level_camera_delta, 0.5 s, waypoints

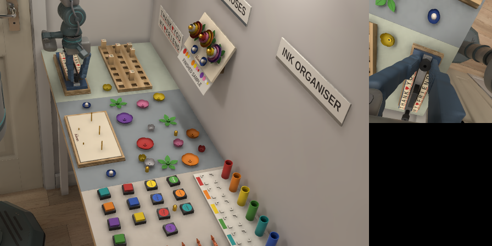R -276 970 1428, 0 100 0, -91 0 -41, 24. Base. Camera 1886, 8 62 78, 99 -13 0

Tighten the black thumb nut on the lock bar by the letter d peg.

R501500512501628500476 B500500500
